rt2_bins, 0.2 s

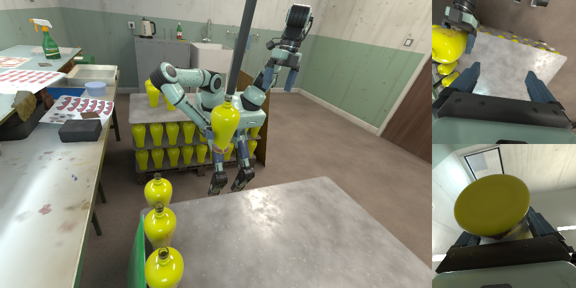R 387 -274 179, 90 -10 42, 10 99 2, 86. L 352 -69 341, 8 -11 -99, 0 99 -11, 94. Camera 955 -576 544, -76 36 -54, 37 92 11

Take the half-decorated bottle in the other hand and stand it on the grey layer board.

0 131 168 124 118 124 147 48 134 123 129 125 127 127 0
